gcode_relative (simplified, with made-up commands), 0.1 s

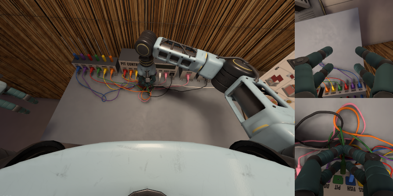R 454 4 68, -2 0 -100, -7 100 0, 0, tips 18 -5 130, 19 4 131, -19 9 130, -19 -12 131. L 261 419 213, 0 0 -100, 30 95 0, 40, tips 19 28 131, 19 -28 131, -19 -29 131, -19 28 131. Base. Head 0 63. Camera 115 2 542, 45 0 -89, 0 -100 0

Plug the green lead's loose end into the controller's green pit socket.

T1 G91 G1 X5.9 Y-0.7 Z-8.8 A0.0 B-0.2 C-0.7 S0.0
T2 G91 G1 X0.0 Y0.0 Z0.0 A0.0 B0.0 C0.0 S39.9
